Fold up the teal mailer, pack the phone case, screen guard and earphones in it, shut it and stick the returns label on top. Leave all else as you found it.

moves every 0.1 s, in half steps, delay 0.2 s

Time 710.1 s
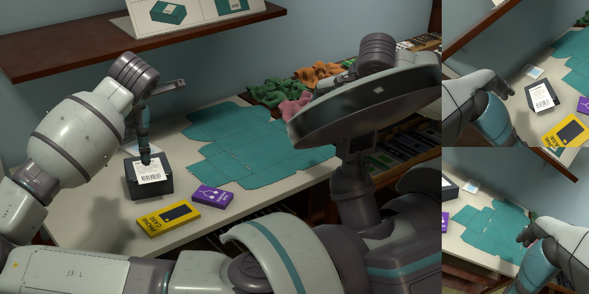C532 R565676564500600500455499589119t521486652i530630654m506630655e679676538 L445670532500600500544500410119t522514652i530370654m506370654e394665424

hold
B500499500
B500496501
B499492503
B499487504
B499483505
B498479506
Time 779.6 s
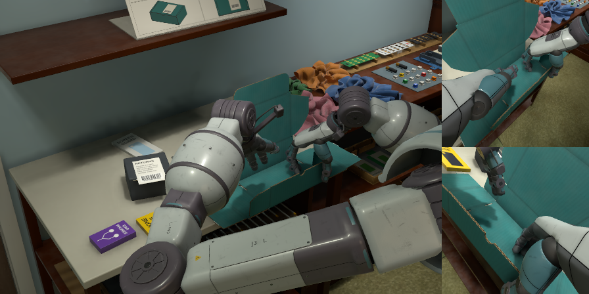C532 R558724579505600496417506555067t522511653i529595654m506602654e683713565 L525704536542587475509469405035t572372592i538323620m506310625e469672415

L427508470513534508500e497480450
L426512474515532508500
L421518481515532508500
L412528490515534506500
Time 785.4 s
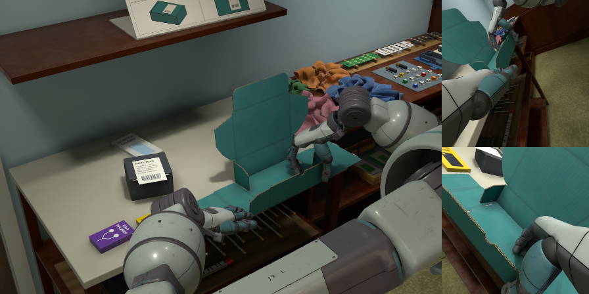C532 R558724579505600496417507555067t521511653i529596654m506600654e683713565 L498733502507599508449511414035t572372592i537323619m506310626e476657368

L531508534500506500500
L502504546500504498500e493540539
L476502548
L461500556
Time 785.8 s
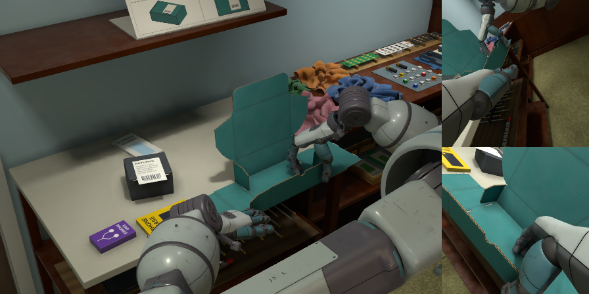C532 R558724579505600496417507555067t521511653i529596654m506599654e683713565 L505734506506599510446512417035t572372592i537323619m506310626e476660370

L462500562
L478498572m498500500
L498498575500500500500
L511500577500510502500
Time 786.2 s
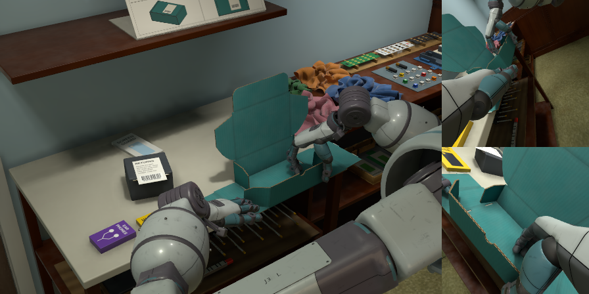C532 R558724579505600496417507555066t521511653i529596654m506599654e683713565 L498734520507599510445512417035t572372592i537323620m507311626e474672383

L517500576500520502500m498499499
L526502569500528500500
L532502556498532500500e500530585
L535504538498530500500m501500500e501518566
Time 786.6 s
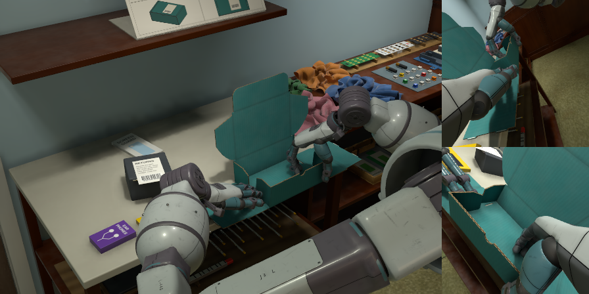C532 R558724579505600496417507555066t521511653i529596654m506599654e683713565 L501734535508599509434513426035t572372592i537323620m505310625e474682401

L533502522500524500500i501499499
L519502509500512500500
L502502502i502500499
L477498491i502499499
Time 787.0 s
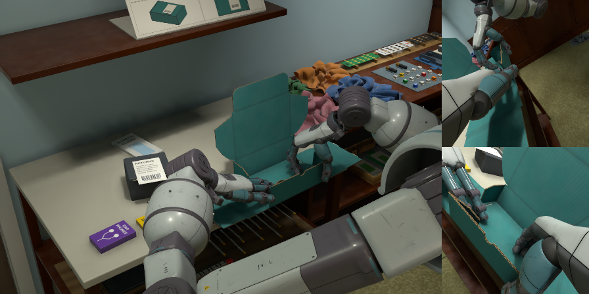C532 R558724579505600496417507555066t521511653i529596654m506599654e683713565 L508734540510599508423512438035t572372592i537322619m506310625e475686412

L457492480i502500499
L448492461500490500500
L450494446500478500500
L465500440500470500500
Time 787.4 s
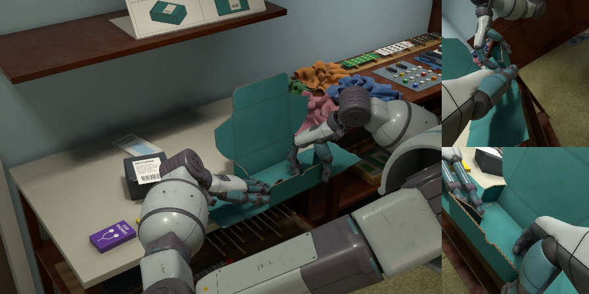C532 R558724579505600496417507555066t521511653i529596654m506599654e683713565 L502732537509599508423512437035t572372592i538322619m506310625e474684410

L480502446500468500500i499500501
L493504467500478500500
hold
L498502502
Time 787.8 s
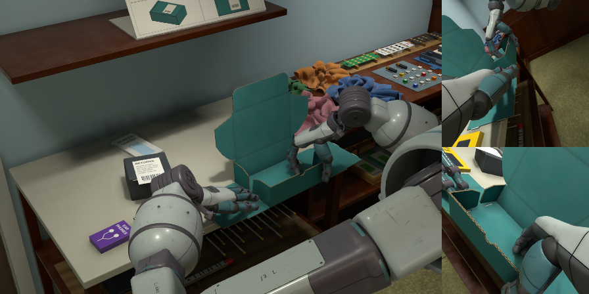C532 R558724579505600496417507555067t521511653i529596654m506600654e683713565 L496732525507599510439512422035t572372592i538322619m506310625e474676390

hold
hold
hold
L498502500
hold
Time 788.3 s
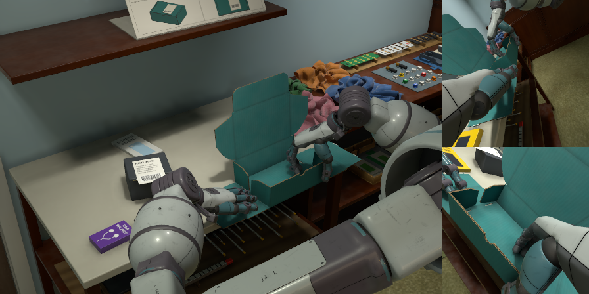C532 R558724579505600496417507555067t521511653i529596654m506599654e683713565 L496732525507599510439512421035t572372592i538323619m506310625e474676389

hold
L498502502
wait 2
L504522469511500490500e508484453
L511542436524500483500e514466413
L514550423528500480500e521470406
L515548431526500480500e524480424
